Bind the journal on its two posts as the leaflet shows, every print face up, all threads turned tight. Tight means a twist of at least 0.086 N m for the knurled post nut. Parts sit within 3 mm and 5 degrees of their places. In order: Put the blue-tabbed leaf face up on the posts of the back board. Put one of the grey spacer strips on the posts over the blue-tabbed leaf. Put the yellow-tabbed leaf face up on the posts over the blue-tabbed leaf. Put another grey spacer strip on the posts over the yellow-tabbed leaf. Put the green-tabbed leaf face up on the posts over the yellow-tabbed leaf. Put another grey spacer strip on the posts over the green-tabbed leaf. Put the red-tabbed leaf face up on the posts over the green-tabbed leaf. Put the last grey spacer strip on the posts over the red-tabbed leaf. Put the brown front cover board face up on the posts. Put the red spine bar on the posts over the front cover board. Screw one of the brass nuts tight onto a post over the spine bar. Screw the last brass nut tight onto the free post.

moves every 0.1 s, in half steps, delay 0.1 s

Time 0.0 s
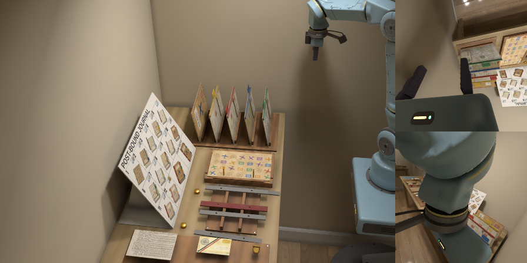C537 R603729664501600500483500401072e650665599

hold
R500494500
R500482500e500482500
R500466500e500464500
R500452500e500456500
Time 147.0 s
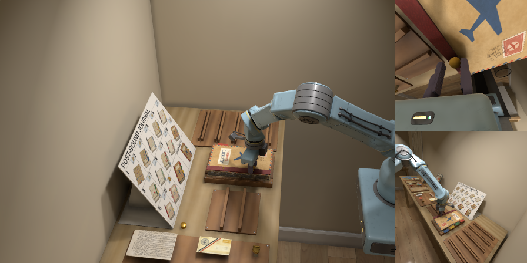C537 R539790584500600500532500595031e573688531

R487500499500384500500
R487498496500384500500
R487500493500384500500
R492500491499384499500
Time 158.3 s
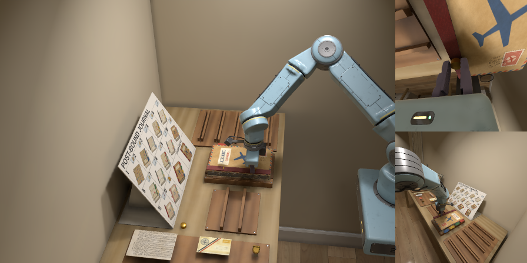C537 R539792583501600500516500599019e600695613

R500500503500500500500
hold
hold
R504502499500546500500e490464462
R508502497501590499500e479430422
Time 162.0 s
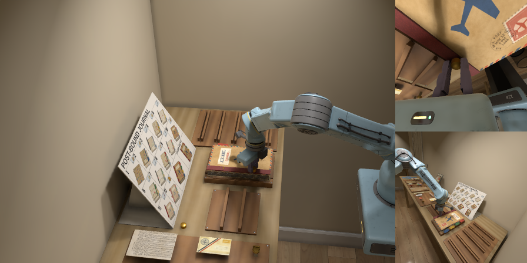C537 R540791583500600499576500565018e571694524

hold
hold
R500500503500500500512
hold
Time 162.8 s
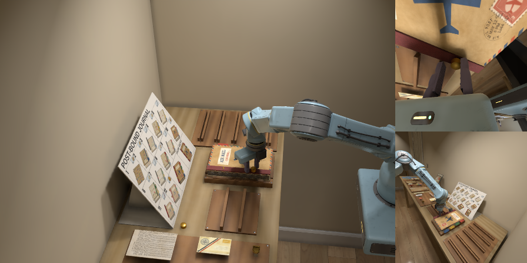C537 R540791583500600500586500551031e570696521

R496500510500402500500e512460552
R493498510500386500500
R489498506500384500500
R487500501500382500500
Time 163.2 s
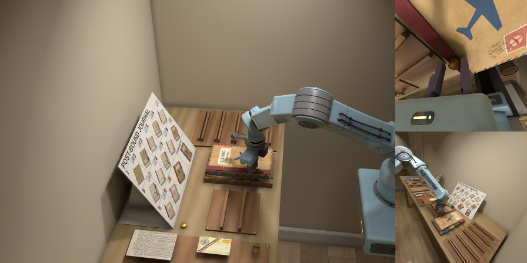C537 R540791584500600500541500591031e572689530

R487500499500382500500
R487500496500384500500
R489500491500384500500
R490500490500384500500
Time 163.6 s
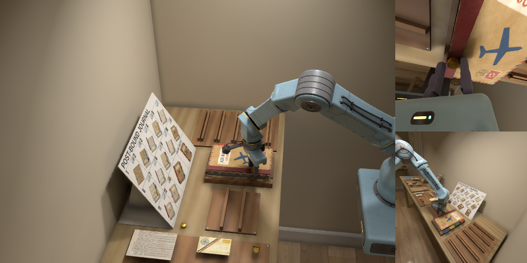C537 R537791584500600500454500589031e576683541

R493498490500384500500
R496500487499382499500
R499500487499384499500
R501500487500384500500
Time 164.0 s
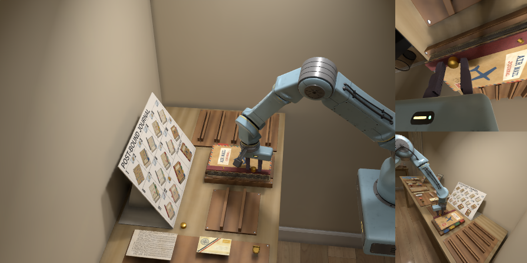C537 R535791582500600500402500519031e579679550

R504500487500384500500
R507500487500384500500
R510500490499384501500
R511500494499384501500
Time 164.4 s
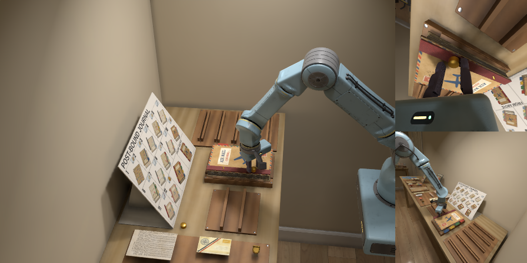C537 R536791579501600500423501436031e582677558

R511500497500386500500
R513500496500384500500
R514500500499384501500
R514500506499384501500
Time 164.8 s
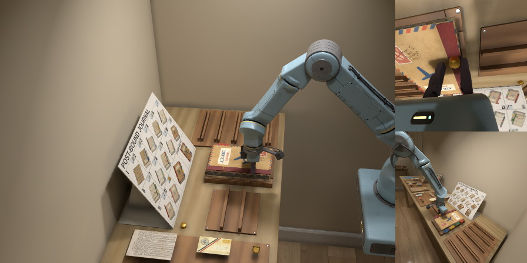C537 R539791578501600500502500400031e586675568

R511500509500384500500
R508500509501384501500
R507500510499384501500
R504500513499384501500
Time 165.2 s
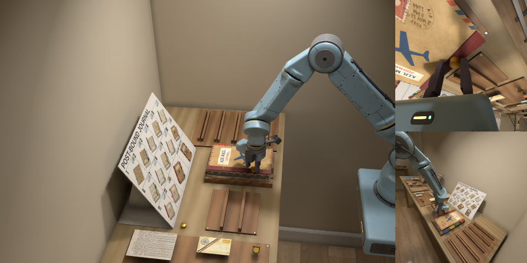C537 R541791579500600500579500439031e590676578

R501500513499384501500
R500500511500386500500
R496502513501390501500
R491500511499390501500
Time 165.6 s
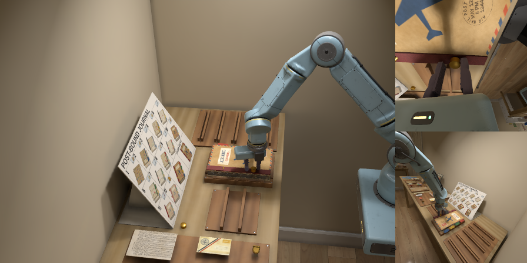C537 R542791582501600500598499522031e594678589

R493500510499392501500e514528557
R493502504499394501500e518546578
R489502500500392500469e521568592
R490500501500424500500e515556567
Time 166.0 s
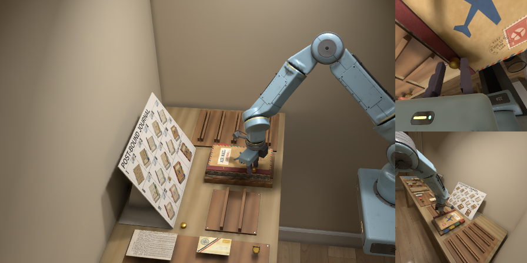C537 R540791584500600500549500587031e597685601

R494498500500468500500e508524528
hold
R501500501500500500500
hold
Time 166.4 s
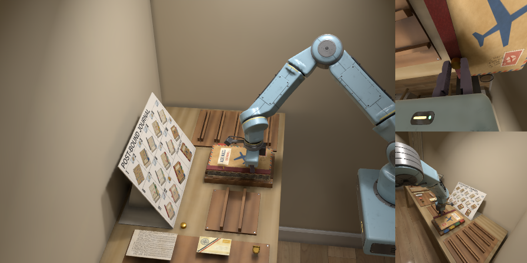C537 R538791584500600500516500599019e599692610

hold
hold
R506502500500548500500e489464458
R508502497499596499500e476434414
R507500496501610499500e478440412
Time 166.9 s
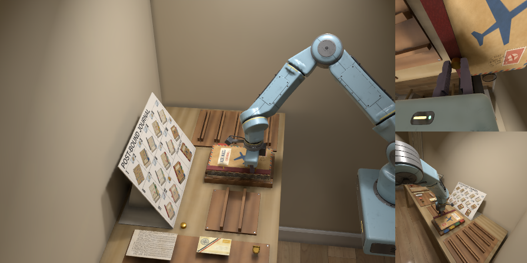C537 R539792583500600500530500596018e598689607

R507498496501610499500e485462436
R506498494501610499500e487476453
R504500493501610499500e487480456
R500500492501610499500e487484456
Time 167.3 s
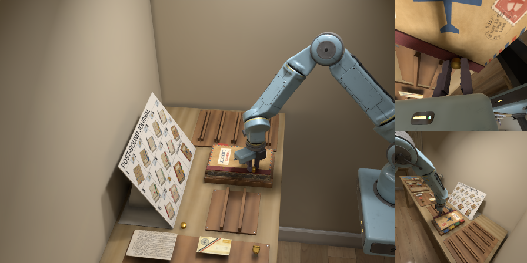C537 R541791582500600499591500542018e594680593

R499500490500612497500
R496500490501612499500
R493500490501616499500
R490500493501618499500
